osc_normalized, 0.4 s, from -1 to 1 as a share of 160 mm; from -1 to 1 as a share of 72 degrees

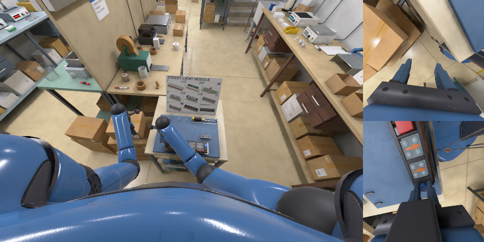R 406 131 98, 0 0 -100, -100 9 0, 20. L 466 385 97, 0 0 -100, -77 -64 0, 60. Base. Camera 99 7 845, 53 5 -84, 9 -100 0

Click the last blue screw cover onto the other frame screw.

[0.002, 0.001, -0.046, 0.000, 0.000, 0.000, 0.79, 0.000, 0.000, 0.000, 0.000, 0.000, 0.000, -0.27, 0.000, 0.000, 0.000]
